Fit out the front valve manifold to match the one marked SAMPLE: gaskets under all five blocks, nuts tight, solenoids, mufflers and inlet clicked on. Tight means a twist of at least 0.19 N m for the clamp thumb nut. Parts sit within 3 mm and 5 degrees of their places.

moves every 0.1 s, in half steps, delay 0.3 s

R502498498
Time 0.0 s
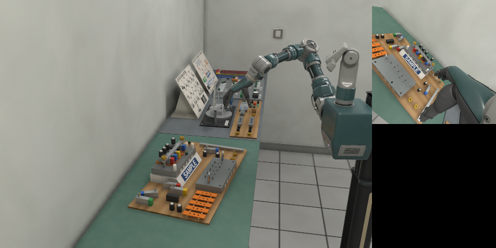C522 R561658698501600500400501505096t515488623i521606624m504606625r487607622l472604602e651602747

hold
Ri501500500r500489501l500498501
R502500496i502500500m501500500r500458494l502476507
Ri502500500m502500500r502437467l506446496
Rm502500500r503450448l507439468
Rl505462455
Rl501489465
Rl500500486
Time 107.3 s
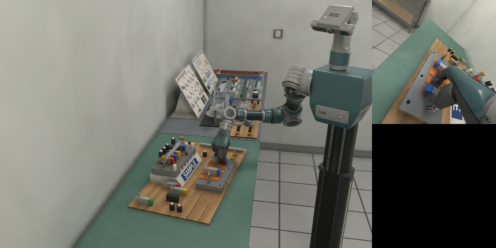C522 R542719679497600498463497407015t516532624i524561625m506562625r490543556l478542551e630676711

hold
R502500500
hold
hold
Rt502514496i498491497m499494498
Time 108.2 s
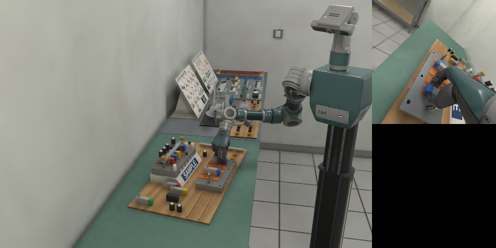C522 R542719679497600498463497407015t515532624i524561626m506562625r490543556l478542551e630676711

Rt500498500i500502500m500502500
Rt500497500i500503500m500503500
hold
Ri500502500m500501500r500499502l500499501
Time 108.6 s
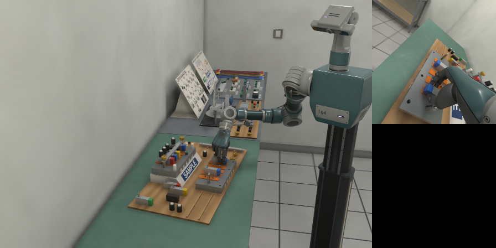C522 R542719679497600498463497407019t515530624i524564626m506565625r490543556l478542551e630676711

Rr500498504l500499504
R500496496l500499503
R500476496i499500500r500499506l501499505
R500454496500502500500l500500503
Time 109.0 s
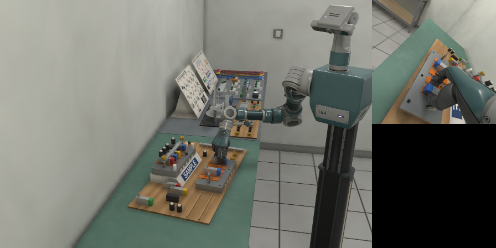C522 R542719679497600498463497407025t515527624i524567626m506567626r490542557l478541552e630676711

R495442491500504500500r500500504l500500503
R490442485500508500500t500497500i500502500m500502500r500500502l500500502
R480456476500514500500t500492500i500508500m500507500r500500502
R473472467500520500500t500487500i500513500m500513500
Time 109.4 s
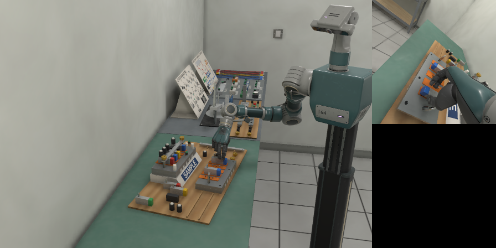C522 R542712679497600498462497408025t515527624i524567626m506567626r490541563l478540557e630675712

R463486456500526500500t500484500i500516500m500516500r500500501l501500501
R455494447500532498500t500488500m500512500
R452498442498536498500t500493500l501499501e459532467
R452500441500536500500e458536459
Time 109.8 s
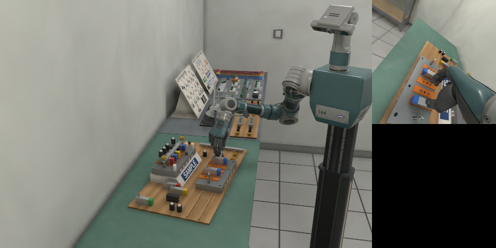C522 R538704675497600498453497412040t515520624i524575626m506574626r490541565l478540558e626674713

R452500439500536500500
R452498441500536500500
R450498440500536500500
R452500441500536500500
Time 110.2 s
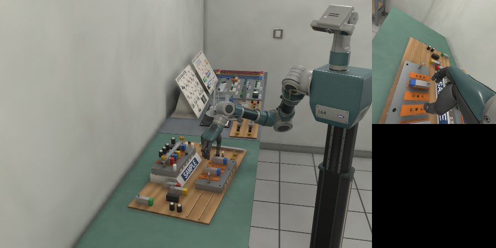C522 R528704663498600499432498427063t515508625i524585626m506586626r490541566l479539560e618681707

R452500441500536500500
R452500442500536500500
R452498442502536500500
R454498443502536500500
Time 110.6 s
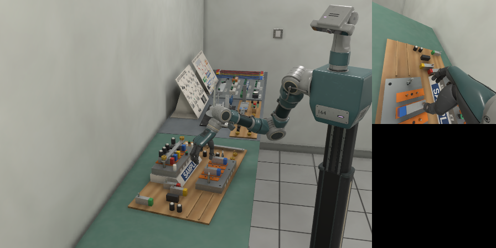C522 R515704649499600499413498451063t515508625i524586626m506586626r490541566l479539560e606687696

R454498441500536500500
R454498443500536500500
R454498443502536500500
R454498443502536500500
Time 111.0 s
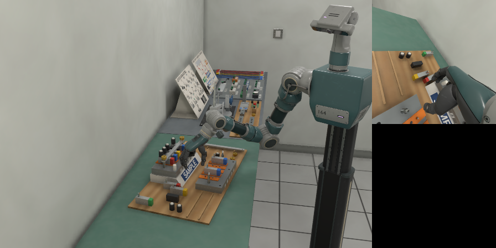C522 R504704637499600499403499477063t515508625i524586626m506586626r490541566l479539560e595692682

R454498443500536502500
R456500445500536502500
R461508452502532500500
R464514458502528500500
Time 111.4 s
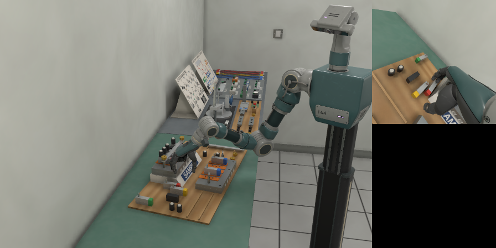C522 R493704625500600500400500504063t515508625i524586626m506586626r490541566l479539560e584692664

R472524465500522502500
R479534474500516502500
R490546483500512500500
R495550489
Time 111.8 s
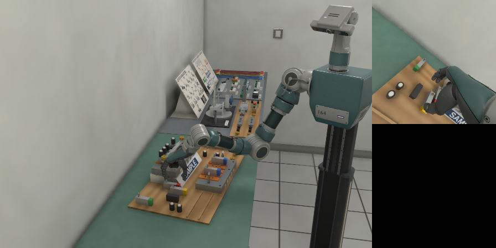C522 R484707615500600500404500528063t515508625i524586626m506586626r490541566l479539560e576689648

R500546496500502502500
R504538500
R504522500
hold
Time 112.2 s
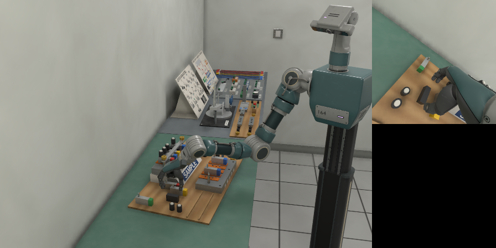C522 R481717611501600500406500534063t515508625i524586626m506586626r490541566l479539560e575688643

hold
hold
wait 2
R506496503
hold
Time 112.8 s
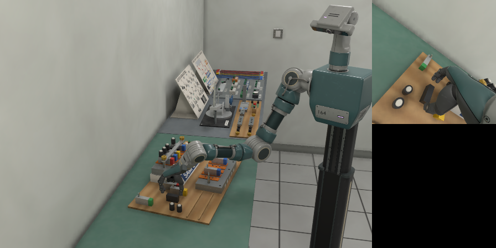C522 R481721611500600500406500535063t515508625i524586626m506586626r490541566l479539560e577689643

hold
hold
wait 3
R504514500500502500500
R504528500
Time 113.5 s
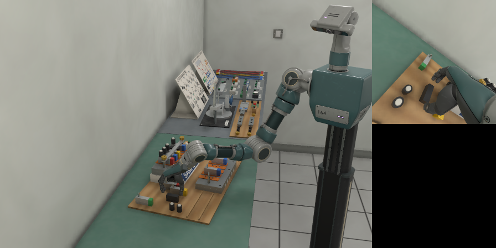C522 R482721611500600500406500535063t515508625i524586626m506586626r490540566l479539560e577689644

R506530501
R504524502
R504512502
hold
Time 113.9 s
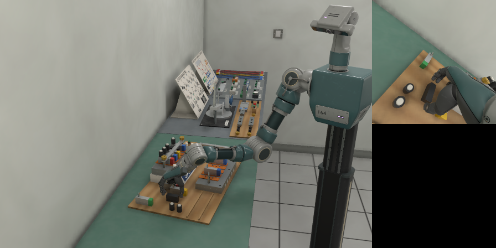C522 R482725611500600500407500536063t515508625i524586626m506586626r490541566l479539560e578690643

hold
Rt500503500i500499500m500497500
R502500498t500506500i500497500m500495500
Rm500495500
R502498500t500504500i500496500m500495500
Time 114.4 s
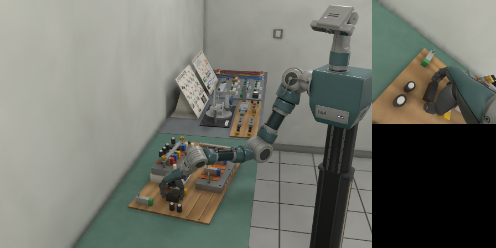C522 R482727612500600500407500535063t515508625i524586626m506586626r490540566l479539560e578690644

Rt500504500i500496500m500495500
Rt500504500i500496500m500494500
Rt500499500i500495500m500500499
R504498500i500494500
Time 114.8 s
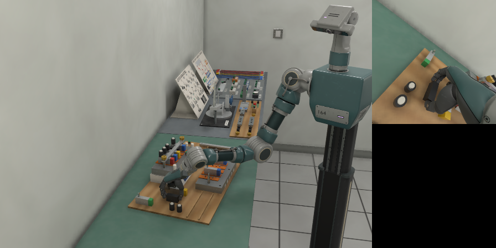C522 R482728611500600500407500535053t515513625i524582626m506580626r490540566l479539560e578690644

Rt500504499i500499499m500497499
Rt501514498i500497499m500493499r500500498l500500498
Rt502521497i499493499m500490498r500500497l500500497
Rt501521497i499490499m500489498
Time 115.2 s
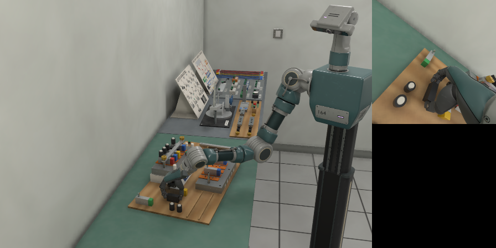C522 R482727612500600500407500536052t515512625i524577626m506579625r490540566l479539560e578690644

R502494500t501521497i499489499m499488498r500500497l501501497
R502474500r500500497
R502450500l501501498
R504434502m500489497r500500497l500500498
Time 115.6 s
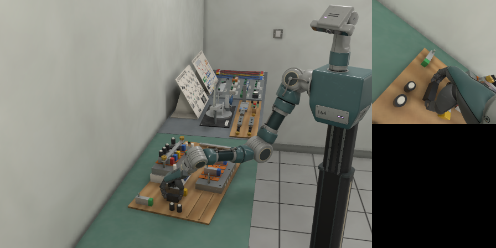C522 R482727612500600500407500535048t515515624i524578626m507578625r490540563l479539557e578690644

R507430507
R515436514r500501497l500500498
R522444522e494498515
R529454531e501504524
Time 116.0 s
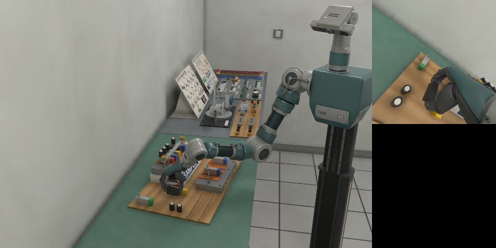C522 R482719612500600500407500535048t515514624i524577626m506577625r490540560l479540554e577689643

R536464540r499501499l500501499
R545474551
R552482558
R561490567500500498500r500501499l500501499
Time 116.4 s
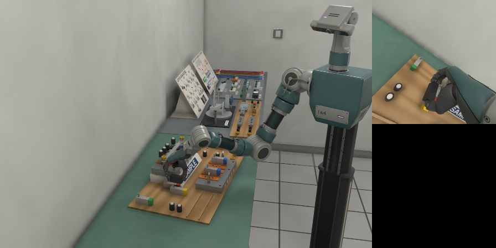C522 R487706617500600500406500535048t515514624i524577626m506577625r490541557l479540552e577690647

R566496576
R570498582
R572498582
R574500582e570506564
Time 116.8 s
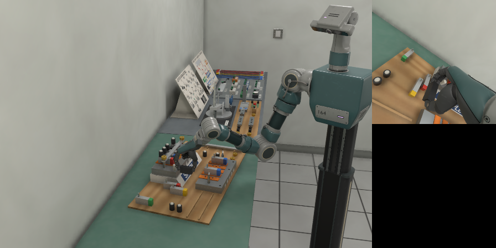C522 R499703631500600500406500535048t515514624i524577626m506577625r490542556l478542551e585694656

R574500582e573500568
R573500584e573488588
R572502582e575478589
R564508575e575468589
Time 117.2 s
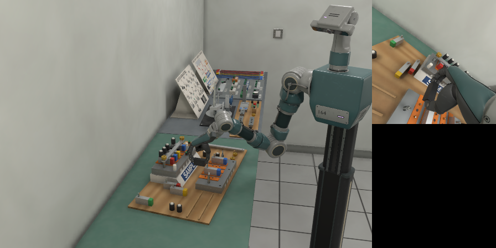C522 R512703646500600500406500535048t515514624i524577626m506577625r490543556l478542551e601697669

R557516565e571458588
R543528547e558458575
R527538529e542462557
R515542512498500498500e524472541
